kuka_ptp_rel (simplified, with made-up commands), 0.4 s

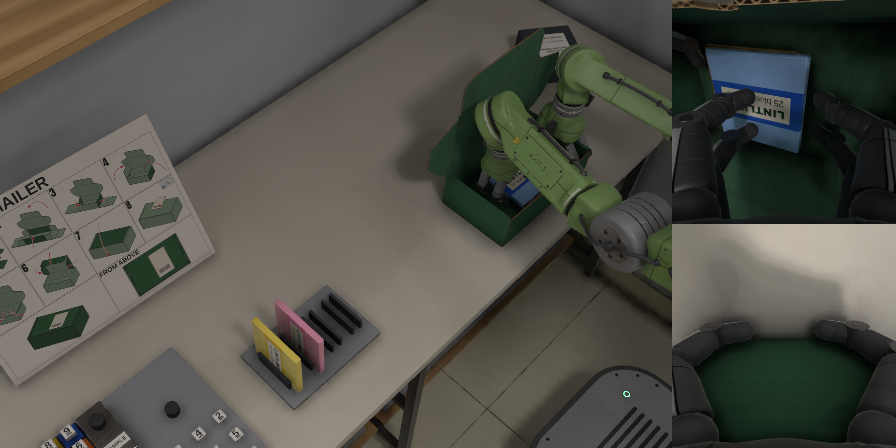R joints -9 6 30 59 40 -117 -134, 529 -124 0, 1 1 -100, -100 -3 -1, 48, tips 19 -32 131, 18 32 131, -18 33 130, -18 -32 131. L joints -11 -2 58 36 53 -106 -44, 530 20 43, 1 -34 -94, -1 94 -34, 52, tips 18 34 147, 18 -34 147, -18 -34 147, -18 34 146. Torso joints 754. Base. Camera 23 961 1237, 44 -41 -80, -68 -73 0

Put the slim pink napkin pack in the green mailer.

R: GRIP(48.2)
L: PTP_REL {A1 0.04, A2 -2.43, A3 12.28, A4 -0.93, A5 2.13, A6 -14.70, A7 10.11}
L: GRIP(52.2)
